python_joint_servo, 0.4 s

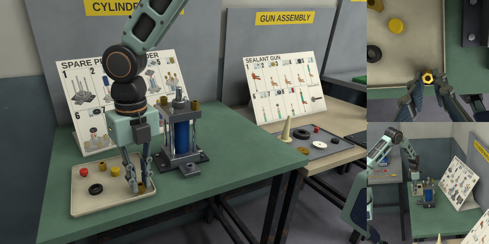R joints -32 50 14 94 -17 39 -133, 424 359 37, 0 0 -100, 13 -99 0, 18. Torso joints 388. Base. Camera -9 458 400, 80 -40 -44, -45 -89 -1
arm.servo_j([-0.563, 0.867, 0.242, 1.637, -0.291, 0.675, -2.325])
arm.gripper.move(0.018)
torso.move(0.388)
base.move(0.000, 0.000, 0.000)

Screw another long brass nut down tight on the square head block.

arm.servo_j([-0.547, 0.747, 0.258, 1.650, -0.246, 0.776, -2.262])
arm.gripper.move(0.012)
